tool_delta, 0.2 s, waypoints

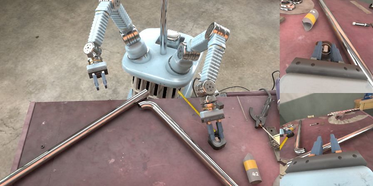R -234 1053 841, 26 13 -96, -96 0 -27, 28. L 294 1147 605, 19 50 -85, -98 0 -22, 30. Camera 1202, -4 80 60, 100 5 0

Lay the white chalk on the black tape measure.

R500500500500500500500 L503500497500500500500
